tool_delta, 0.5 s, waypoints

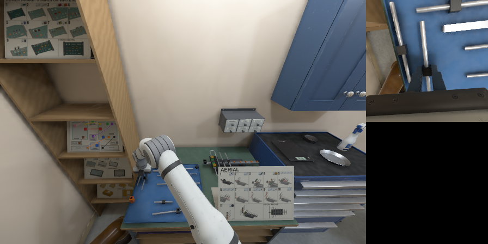R -270 780 545, -1 100 0, 100 1 0, 17. Base. Camera 1619, 0 51 86, 100 0 0

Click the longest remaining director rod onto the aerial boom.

R537679458499500500483 B500500500
